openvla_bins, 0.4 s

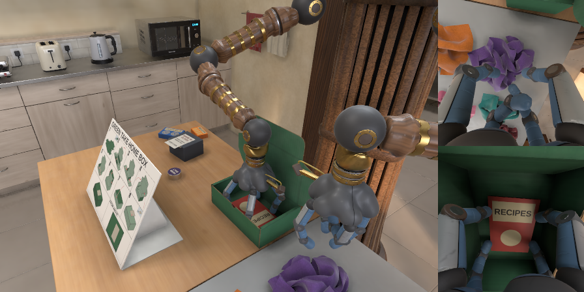R 112 206 959, 1 87 50, -99 -6 13, 113, tips 0 -68 178, 67 17 178, 12 65 178, -65 -15 177. L 251 215 635, 3 87 50, 6 -50 86, 0, tips 0 45 179, 45 0 179, 0 25 114, -5 0 175. Base. Camera 1487, -1 -87 -50

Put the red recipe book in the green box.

128 128 128 128 128 128 184 128 93 134 172 133 137 133 172 137 84 123 137 128 128 128 128 128 128 0 128 128 128 128 128 128 128 128 128 128 128 128 128 128 128
